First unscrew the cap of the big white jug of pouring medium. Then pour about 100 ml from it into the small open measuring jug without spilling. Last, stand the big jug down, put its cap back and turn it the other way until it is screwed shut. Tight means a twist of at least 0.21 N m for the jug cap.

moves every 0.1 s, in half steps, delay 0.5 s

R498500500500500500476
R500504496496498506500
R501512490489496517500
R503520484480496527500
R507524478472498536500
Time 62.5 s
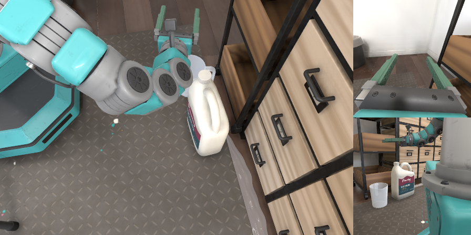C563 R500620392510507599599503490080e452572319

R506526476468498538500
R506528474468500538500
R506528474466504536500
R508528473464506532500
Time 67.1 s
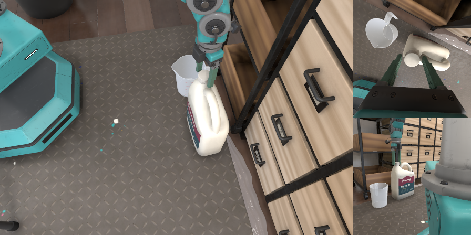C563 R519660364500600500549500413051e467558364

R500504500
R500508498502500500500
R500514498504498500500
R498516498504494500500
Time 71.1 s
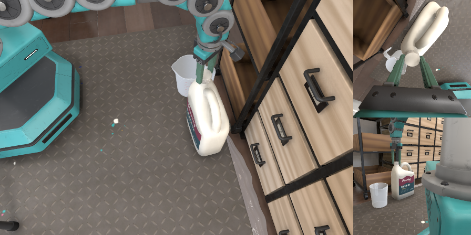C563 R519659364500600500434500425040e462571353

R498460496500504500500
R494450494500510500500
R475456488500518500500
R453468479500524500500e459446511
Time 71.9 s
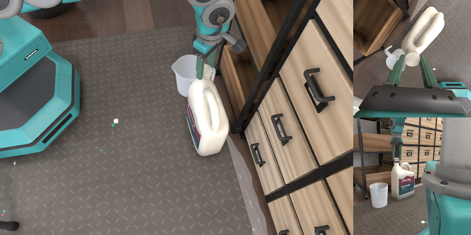C563 R517650362501600500432501427040e458563352

R436512470500526502500
R436512470498526502500
R434520472496526502500
R434534472496528502500
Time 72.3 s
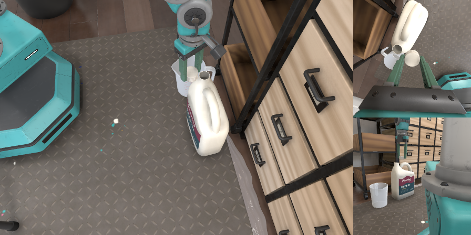C563 R506648357501600500421501439040e450556356

R438548474498532502500
R446566477498532502500
R459584483498534502500
R472596494500534502500
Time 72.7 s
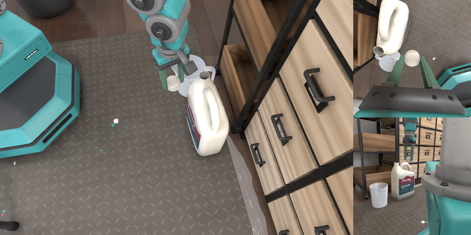C563 R492651349501600501409502458040e442551368

R484598499500534502500
R492598503498534500500
R498598502498534498500
R500598504500534498500e556540462
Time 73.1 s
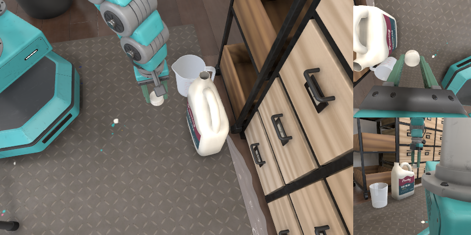C563 R482662344501600500402501479040e441554371

R500598502500536498500
R492612503500538500500
R498606502500536498500
R500596502500534498500
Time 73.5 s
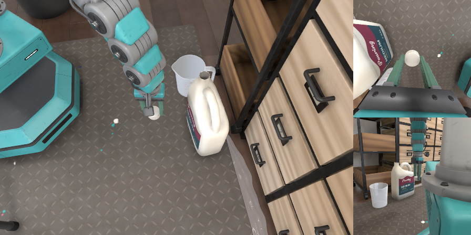C563 R479683343500600500400500505040e445567368

R500592504500532498500
R500578504500526498500
R504560502500516498500
R502542502502508498500
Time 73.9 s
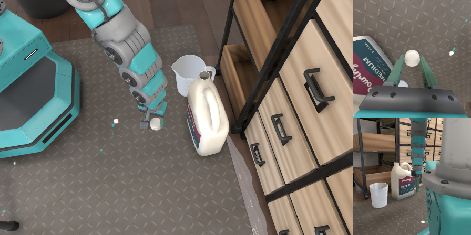C563 R479707343499600500406499535040e455583358

R500528502
R498518500
R500512500
hold
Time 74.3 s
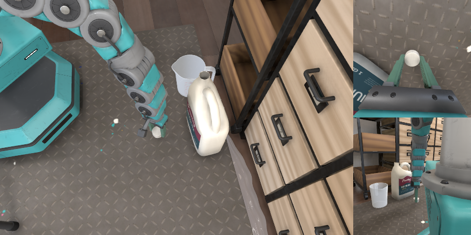C563 R479722344499600500414500551040e458594353

hold
R500502502500500500514
R500502502500500500512
hold
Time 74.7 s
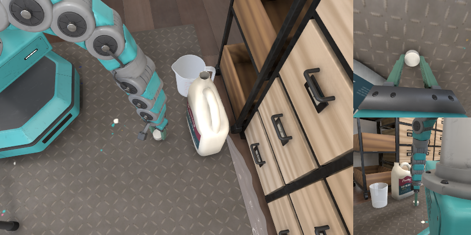C563 R479728344500600501415500553040e459600350

hold
hold
hold
R500498498500498500500
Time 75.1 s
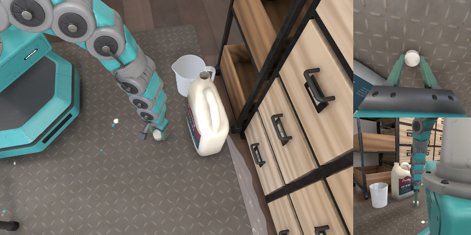C563 R479728344500600500415500553040e459600350

R500486498496496500500
R500472498490492501500
R500464496484488497500
R502462496477482491500
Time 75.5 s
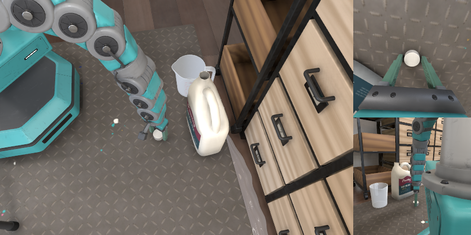C563 R479728344500600500415500553052e459601350

R506462494473478488500
R505464492473478486500e486476587
R505464492473478484500e493478581
R508460494475478484500
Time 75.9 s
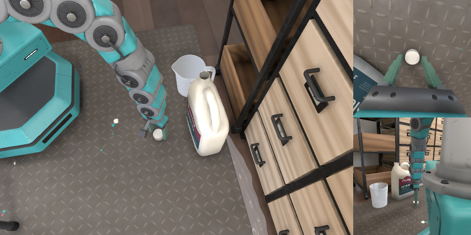C563 R479724343500600495413503549052e459598353

R513458491475476482500
R513458485475476480500
R515458483477478477500
R519456481478480475500
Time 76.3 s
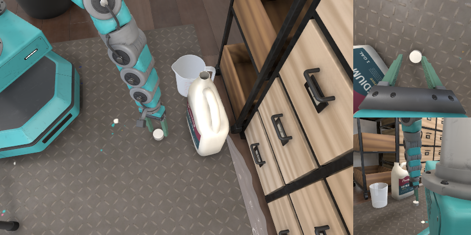C563 R480716341512597478408519533052e456592370

R525452476482482473500
R529450476486484469500
R529450476496486466500
R527452476504488466500
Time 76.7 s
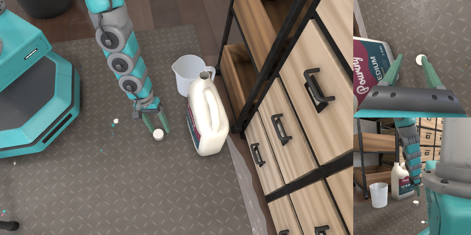C563 R483706338533588465408538510052e452588383

R525456480514492467500
R521462485522496471500
R521466489528498472500
R519470491530498474500
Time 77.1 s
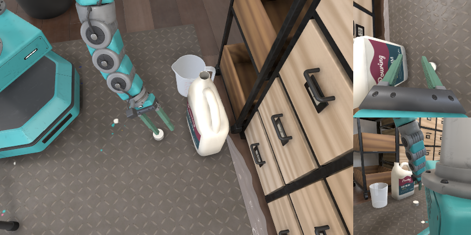C563 R488697334552577463416554496052e448588386

R518470493531498476500
R518470493531498478500
R520474493531496478500
R522474495533496478500
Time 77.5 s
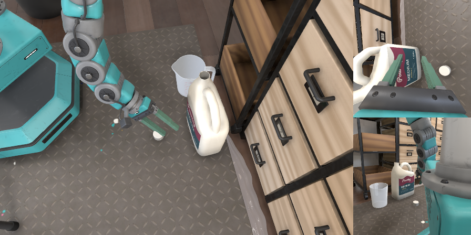C563 R494686330571567477432573502052e448583367

R518474499533496478500
R518474499533496478500
R518478501533496478500
R520478501531494476500
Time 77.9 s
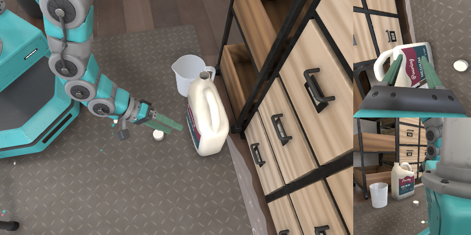C563 R497681329580559490443580517052e447581353

R520480503531494476500
R520480505531494476500
R518482505531494476500
R518484505531494476500
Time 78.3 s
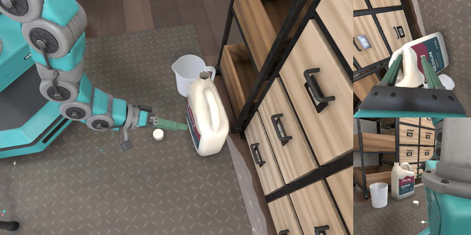C563 R502675328588547504455582535052e444582336

R516484505531494476500
R516482505528494474500
R514486505525494476500
R514488505519496481500
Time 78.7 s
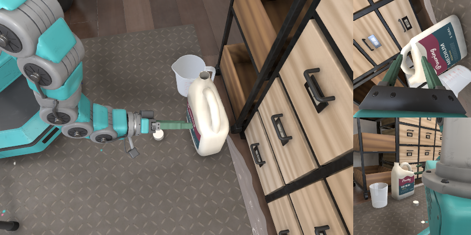C563 R507671329594529516467579551052e442589324

R512490503511498487500
hold
Re489508459
hold
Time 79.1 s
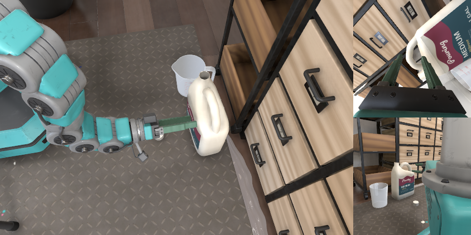C563 R510667330597509524477571566052e441600314

hold
hold
hold
hold
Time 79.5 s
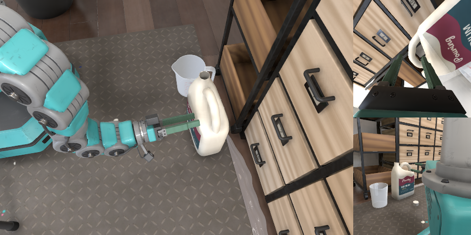C563 R513666331597500526481568571052e440606308

R510500501500498500489
R522498507
R533498510
R541498509
R545500511
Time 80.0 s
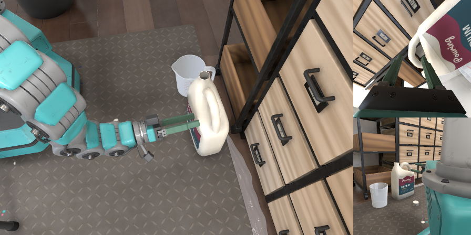C563 R512666331597500526481568571052e439607306

R545500511
R539500510
R533500508
R526500506
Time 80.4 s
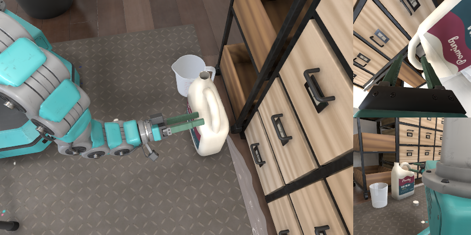C563 R517666332596500527480568571046e442607308

R518500505
R508500503500500500500
hold
hold
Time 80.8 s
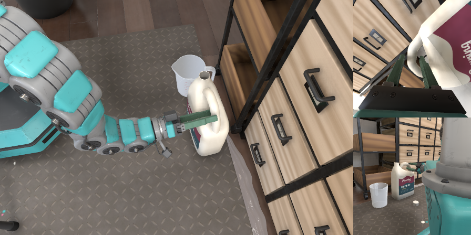C563 R526666335596500527480568571041e447607312

hold
hold
R498500500500500500460
hold
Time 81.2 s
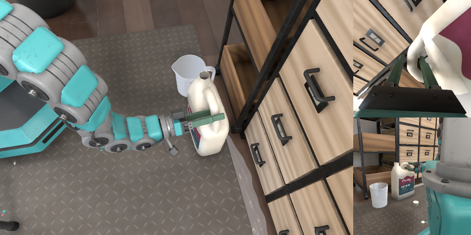C563 R531666336596500527480568571041e449607314

R500500500
hold
hold
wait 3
R498492500
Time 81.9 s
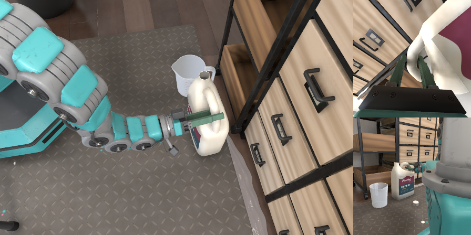C563 R531666336596500527480568571029e449607315

R498478500
R500460502496500498500
R498444506492502495500
R495442512488502495500
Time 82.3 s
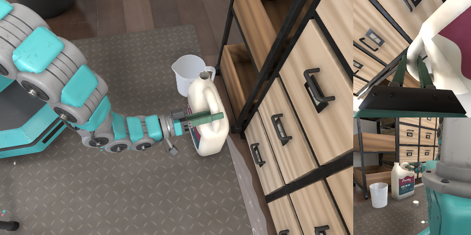C563 R531666336596500527480568571026e449607315

R491450521480502495500
R492458525474502494500
R492470527474502494500
R490476529474502496500
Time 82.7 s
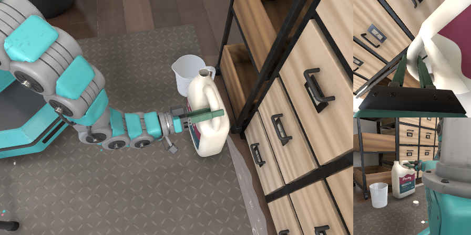C563 R530660336596501527480571568026e449602316

R490480531474502496500
R492484535474500496500
R492490537474500496500
R490494539472500496500
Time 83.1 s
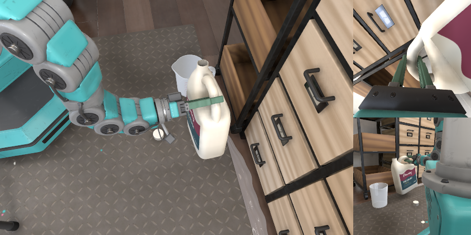C563 R528650341597503525483583554026e449590323

R491498541472500498500e501486554
R493500543472500498500
R493504547472500498500
R491508549472500498500
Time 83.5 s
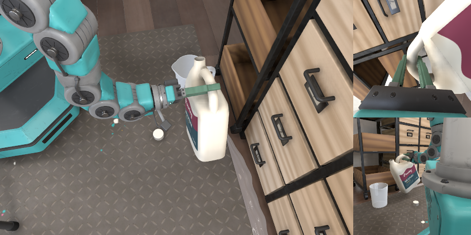C563 R526647347597507523485593534026e449584334

R491504549472500498500
R493500549472498498500
R495500546472498496500
R495502542472496494500
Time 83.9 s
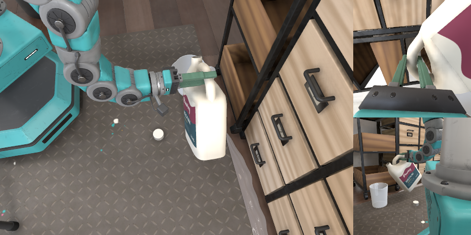C563 R524647356597510521487598512026e449580346

R495506540472496494500
R494510536470496496500
R496510532470496496500
R496508526472496496500
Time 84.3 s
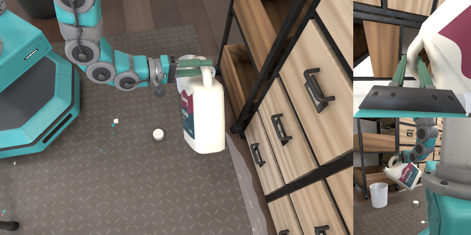C563 R522648368597514518488599488026e449580365

R495506522476498496500
R497504520480498495500
R499504516484498497500
R499502510488498499500
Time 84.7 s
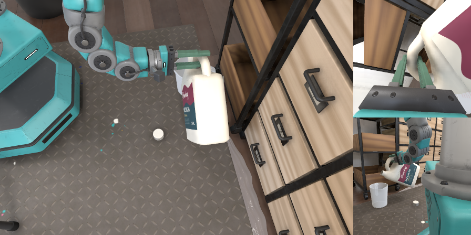C563 R521650376597514518493594466026e448582377

R498500504492498499500
R498500500494500498500
Re500496494
R498498500
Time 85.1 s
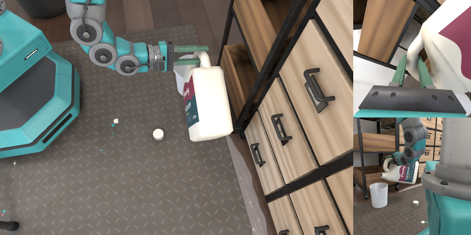C563 R521651380597513518496589454026e448584383

hold
hold
R498500506488498497500
R497502514482498497500
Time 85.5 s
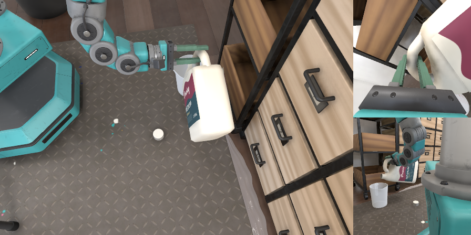C563 R521651381597514518497587451026e448584384

R497504518482498497500
R499502516484498497500
R497502514486498497500
R497498510488500497500
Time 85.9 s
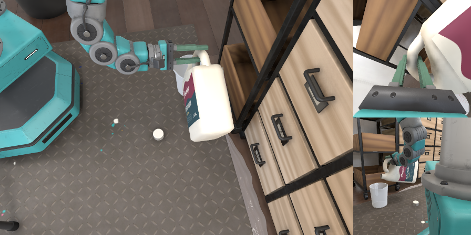C563 R521651381597513518498586449026e448584385

R499498508488498497500
R499498508490498499500
R498500506492500499500
R498498506492500499500
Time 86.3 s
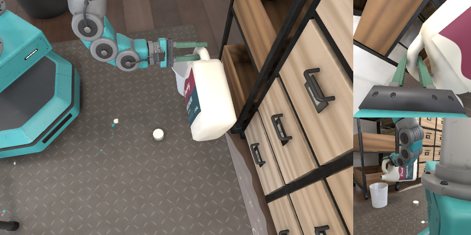C563 R520652385597514518500580440026e446586390

hold
R498498502494498498500
hold
hold
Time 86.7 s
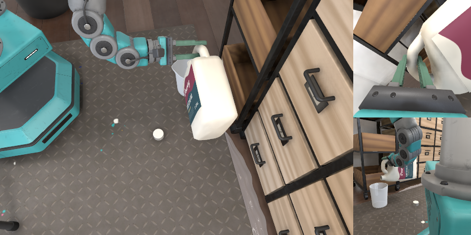C563 R520652386597514518500577436026e446586392

R500498500496500498500
R500498502494500498500
hold
hold
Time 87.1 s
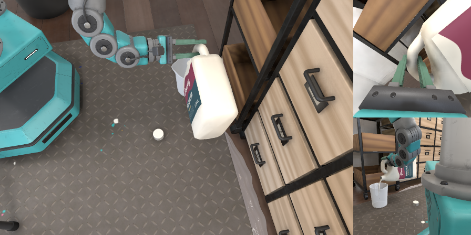C563 R520652387597514518501575434026e445586393

R498498502496500498500
hold
hold
hold
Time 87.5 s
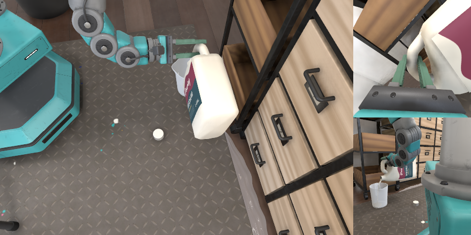C563 R520652387597514518502575433026e445586394

hold
hold
hold
R498500500494500498500
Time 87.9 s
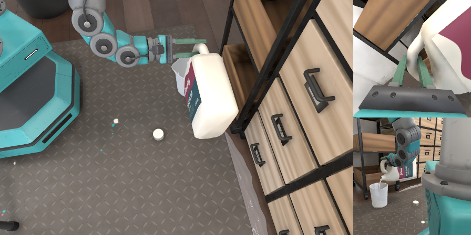C563 R520652388597514518502574433026e445586394

hold
hold
R500498502
hold
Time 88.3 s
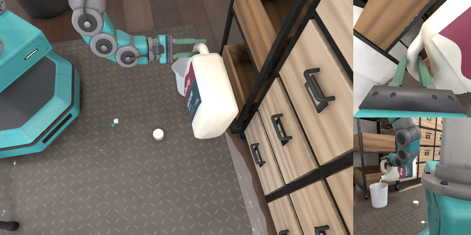C563 R520652388597514518502574433026e445586394

hold
hold
hold
hold
